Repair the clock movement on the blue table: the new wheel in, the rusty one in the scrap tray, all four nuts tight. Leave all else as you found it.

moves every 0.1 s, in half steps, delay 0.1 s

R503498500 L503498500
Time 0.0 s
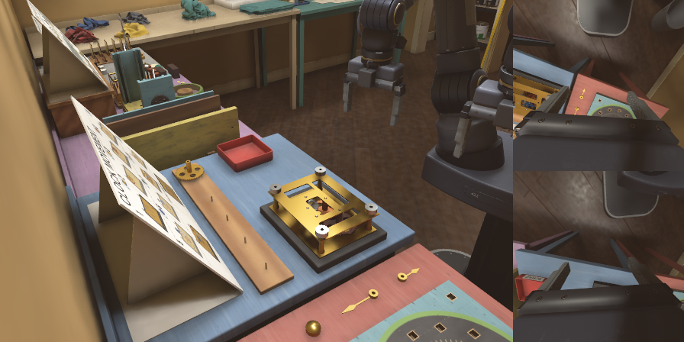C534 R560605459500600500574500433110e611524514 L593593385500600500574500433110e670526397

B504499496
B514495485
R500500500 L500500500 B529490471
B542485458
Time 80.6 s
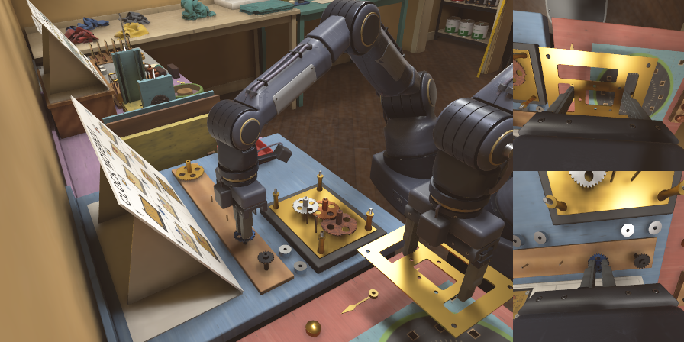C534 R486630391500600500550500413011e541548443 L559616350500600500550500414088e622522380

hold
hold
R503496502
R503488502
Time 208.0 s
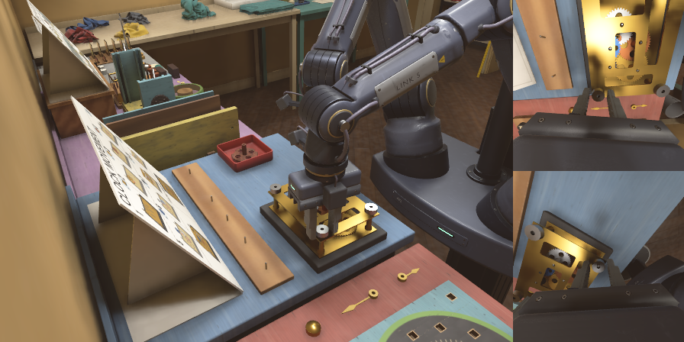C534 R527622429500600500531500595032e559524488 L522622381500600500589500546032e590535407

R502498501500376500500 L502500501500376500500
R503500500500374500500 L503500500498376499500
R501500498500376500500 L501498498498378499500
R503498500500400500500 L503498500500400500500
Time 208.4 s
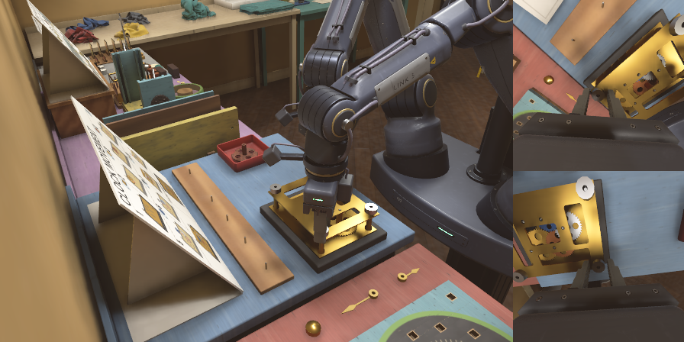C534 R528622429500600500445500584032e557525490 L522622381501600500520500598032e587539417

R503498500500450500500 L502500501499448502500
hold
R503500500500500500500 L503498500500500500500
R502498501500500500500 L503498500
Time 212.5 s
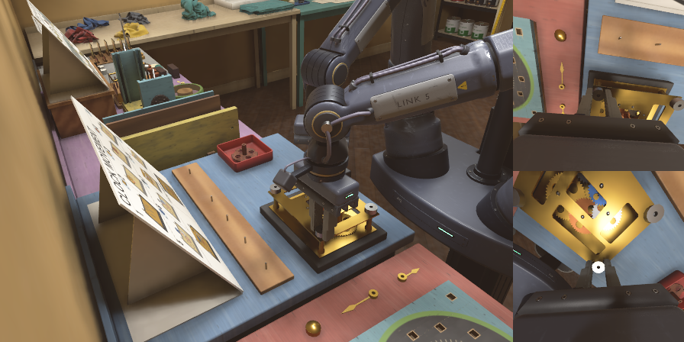C534 R527623429500600500405500532021e577520471 L522622380500600500455500589021e595537368

R503498500500548500511 L502498501500548500511
hold
hold
hold
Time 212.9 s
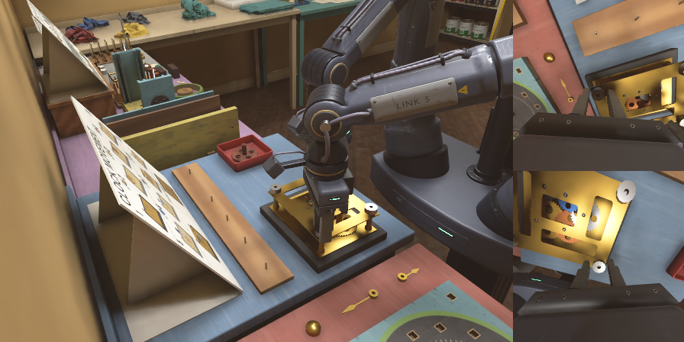C534 R528622429500600500420501560032e581521466 L522622381500600500486500599032e595538365

hold
R502498501500476500500 L502500501500476500500
R502498501500436500500 L502500501500436500500
R500500503500406500500 L502498501500404500500e500488527
R502500501500394500500 L502498501500392500500
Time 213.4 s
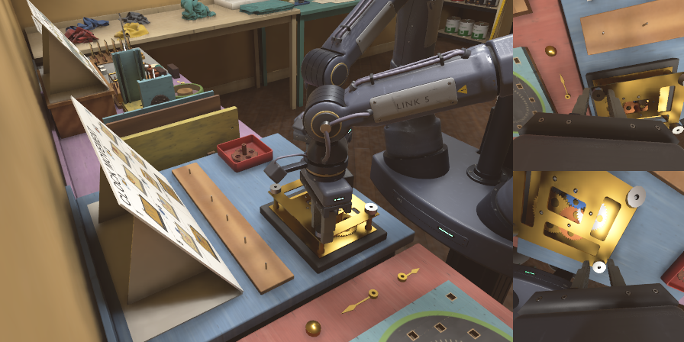C534 R528622429501600500410500543032e579520468 L522622380500600500466500594032e595538367

R502498501500392500500 L502498501500392500500
R502498501499390502500 L502498501500392500500
R502498501500390500500 L502498501500392500500
R502498501500392500500 L502498501500390500500
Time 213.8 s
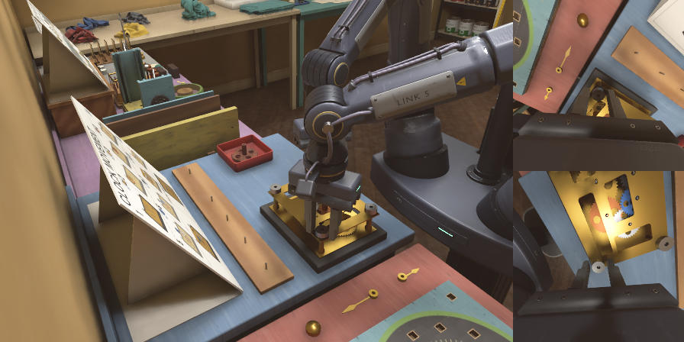C534 R527623429500600500406500467032e574520475 L522622381500600500410500543032e595535372

R500498500500414500468 L503498500500412500468
R502500501500458500500 L502498501500458500500
hold
R503498500
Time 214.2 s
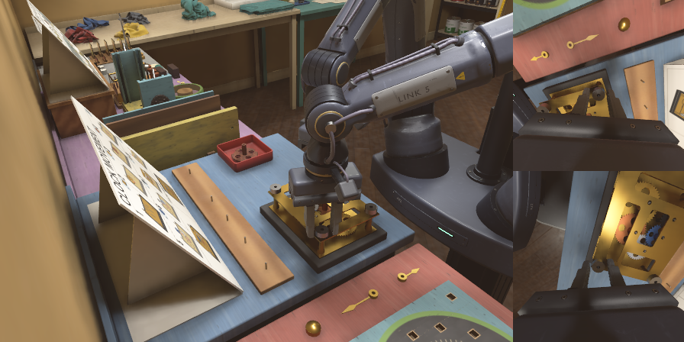C534 R527623429500600500439500420032e571521478 L522622381500600500401500486032e595534376

hold
hold
hold
hold
R503498500500522500500 L503500500500522500500
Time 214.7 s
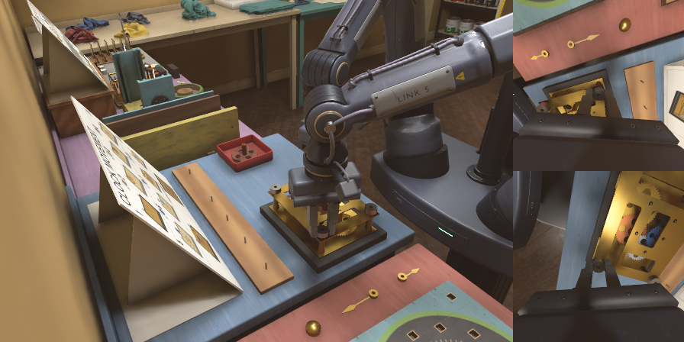C534 R527623429500600500440500420021e571521478 L522622381500600500401500486021e594534376

R503498500500560500500 L503500500500560500500
R503498500500588500500e519498477 L503500500500588500500e500506483
R503498500500598500500 L503498500500598500500
R503498500500600500500 L502498501500602500500
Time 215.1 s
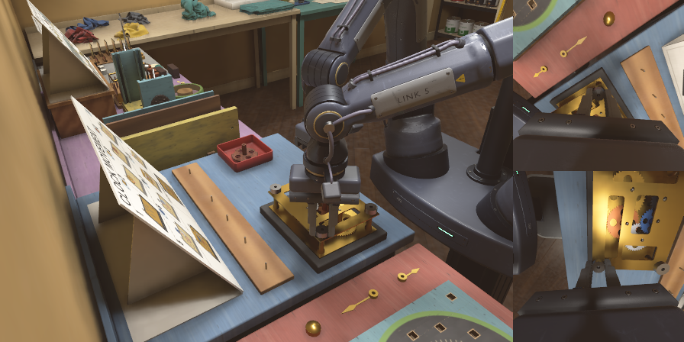C534 R527623429500600500415500447021e573520476 L522622381501600500402501522021e595535374

R503498500500600500500 L502498501502600501500
R502498501500582500500 L502498501502580501500
R502498501500544500500 L502498501500542500500
L502498501499516502500
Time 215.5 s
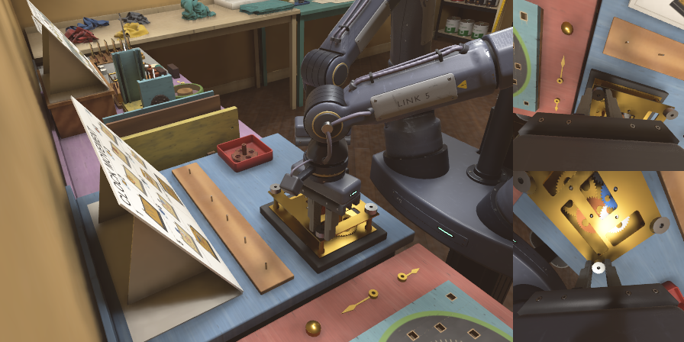C534 R527623429500600500400500510023e577520471 L522622380501600500436500577023e595537369

hold
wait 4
L500498503
hold
hold
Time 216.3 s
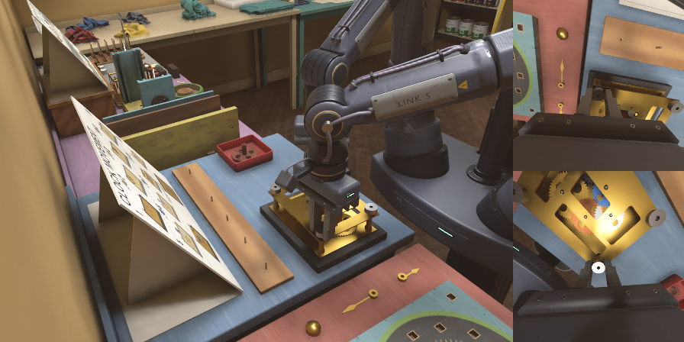C534 R527623429500600500401500515023e577520471 L522622380500600500441500581023e595537369

R502498501500500500515 L500498503500500500515
R502498501500500500513 L500498503500500500513
hold
hold
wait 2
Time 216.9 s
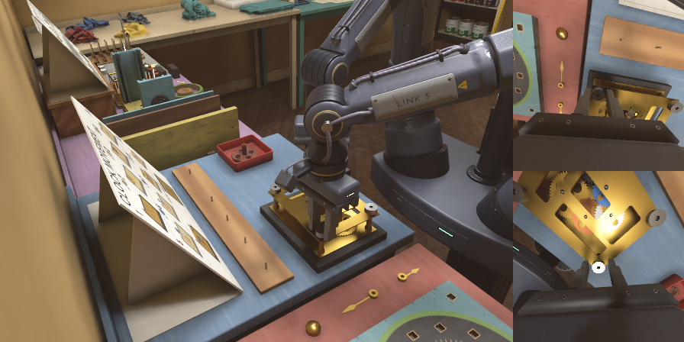C534 R527622429501600500401501515036e577520471 L522622381500600500441500581035e595537369

R502492501 L502492501
R502478501 L502478501
R503456502 L509456502
R504432501 L520434503
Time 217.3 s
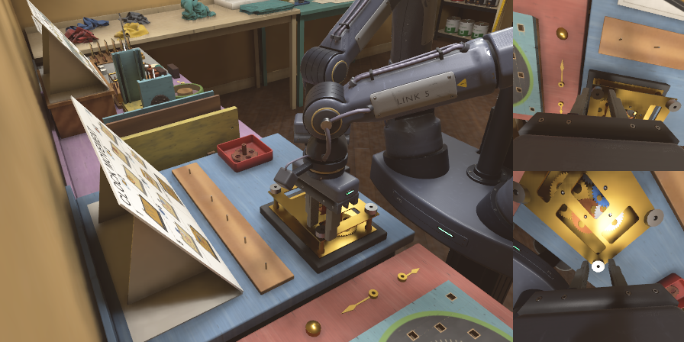C534 R527621429501600500401501515036e578520472 L522620381500600500441500581036e595536369

R500416507 L539418504
R496412519 L564412505
R488412541 L588412505
R481414563 L606414508
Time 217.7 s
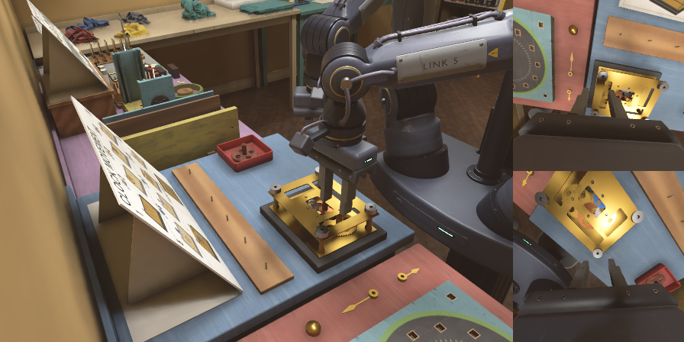C534 R527605430500600500401500515036e580519482 L529605381500600500441500581036e605530369

R479424566 L607426509
R485446551 L598446508
R492470528 L576470504
R496486512 L552486503
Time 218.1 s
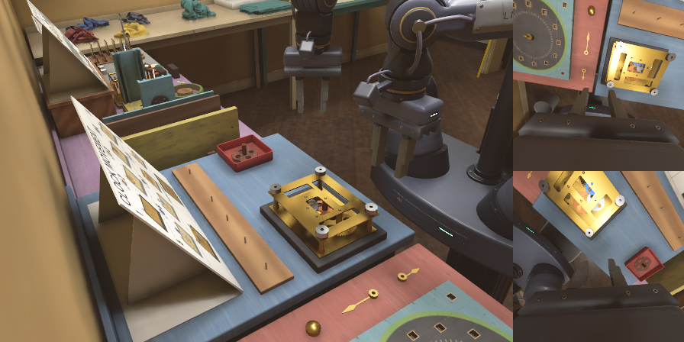C534 R523590442500600500401501515036e578520496 L550590383499600500441500581036e627524369

L529496504
L513500502
L504500501
hold
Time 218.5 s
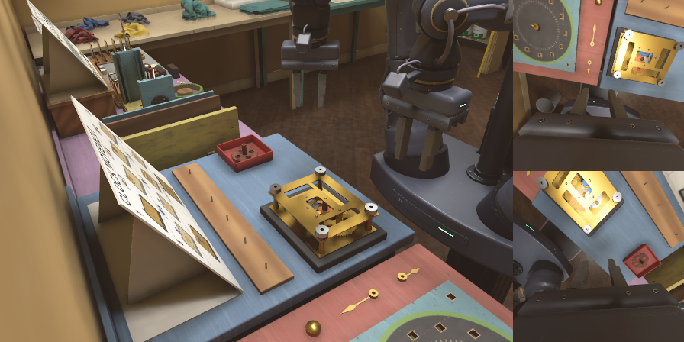C534 R522588443501600500401501515036e578520497 L557588383500600500441500581036e634523370

hold
hold
hold
hold
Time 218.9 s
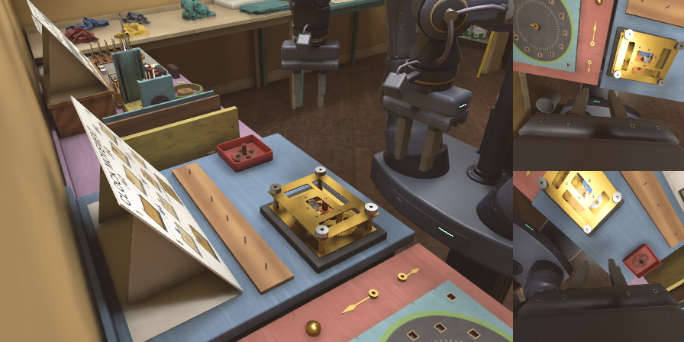C534 R522588443501600500401501515036e578520497 L557588383500600500441500581036e634523370

hold
hold
hold
hold
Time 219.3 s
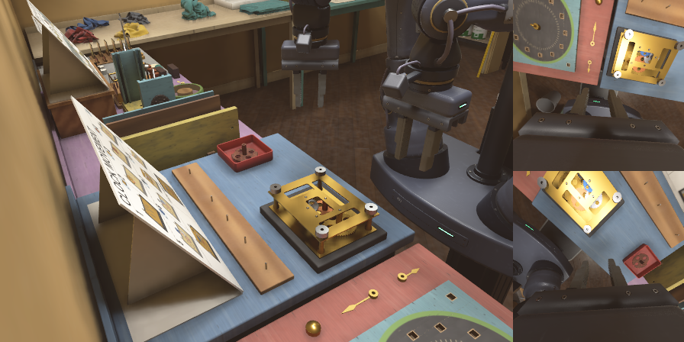C534 R522588443501600500401501515036e578520497 L557588383500600500441500581036e634523370

done
